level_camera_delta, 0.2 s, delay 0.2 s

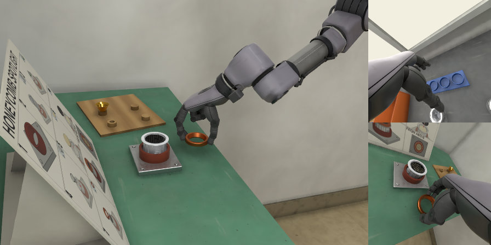R 54 397 748, 0 100 0, -94 0 33, 53, tips 15 11 125, 23 79 126, 5 79 125, -12 43 56, -28 40 51. L 162 182 -132, 0 100 0, 84 0 55, 96, tips 15 12 123, 26 -105 124, 5 -106 125, -16 -106 122, -40 -102 103. Base. Camera 437, 3 43 90, 100 -6 0

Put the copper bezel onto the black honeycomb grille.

R462446479500500500485t501513499i500494500m500494499r500500500l500499501 L500500500 B500500500
